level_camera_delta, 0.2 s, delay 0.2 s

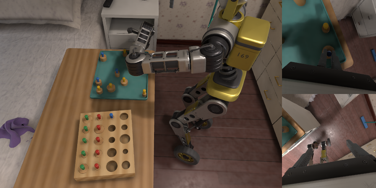R 200 673 1188, 0 100 0, 46 0 89, 110. L -26 864 954, -25 95 19, 62 0 78, 14. Base. Camera 923, -1 80 60, 100 1 0

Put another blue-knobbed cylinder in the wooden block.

R500500500 L493435459500488500486 B500500500
